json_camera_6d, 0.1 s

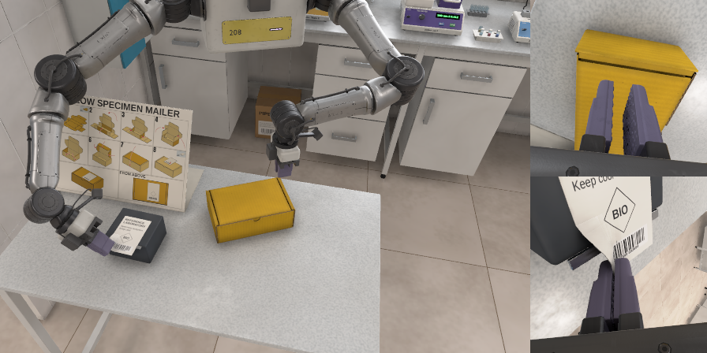R -394 175 1037, 68 62 39, 70 -40 -59, 0. L 51 -18 1173, -2 73 69, 28 66 -69, 13. Base. Camera 1758, 2 -73 -69
{"right": {"position": [-0.394, 0.175, 1.037], "rotation": [0.209, -0.676, 0.707, 0.700, -0.401, -0.591], "gripper": 0.000}, "left": {"position": [0.051, -0.018, 1.173], "rotation": [0.959, -0.177, 0.221, 0.282, 0.664, -0.692], "gripper": 0.013}, "base": [0.000, 0.000, 0.000]}

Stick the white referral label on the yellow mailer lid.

{"right": {"position": [-0.392, 0.179, 1.041], "rotation": [0.196, -0.670, 0.716, 0.709, -0.408, -0.575], "gripper": 0.000}, "left": {"position": [0.052, -0.019, 1.173], "rotation": [0.959, -0.177, 0.221, 0.282, 0.664, -0.692], "gripper": 0.013}, "base": [0.000, 0.000, 0.000]}
